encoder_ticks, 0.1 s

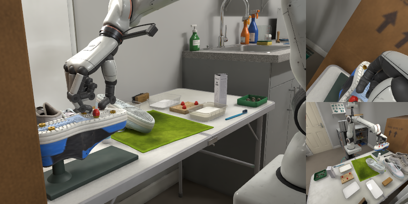R joints -22 9 99 21 73 -106, 501 326 864, 1 3 -100, -2 100 3, 8, tips 24 45 155, 25 89 157, 9 62 105, -14 57 94, -30 56 85. Torso joints 282. Base. Camera -112 767 1072, 66 -71 -24, -74 -67 -3
1799,2152,3179,2284,2877,837,8,24,45,155,25,89,157,9,62,105,-14,57,94,-30,56,85,282,0,0,2048

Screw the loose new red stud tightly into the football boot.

1801,2253,3056,2192,3095,598,8,24,45,155,25,88,157,9,62,105,-14,57,93,-30,56,84,282,0,0,2048
